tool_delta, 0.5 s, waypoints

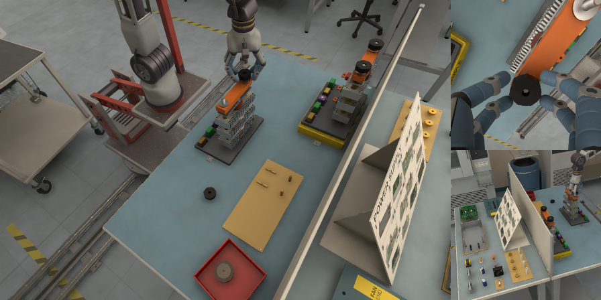R 19 506 640, 0 100 0, -100 0 -4, 36, tips 18 -26 146, 18 26 146, -18 26 146, -18 -26 146. Camera 766, -7 82 57, 100 8 0

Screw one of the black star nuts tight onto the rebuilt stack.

R500500499500500360504t501499501i500503501m500502501r500497501
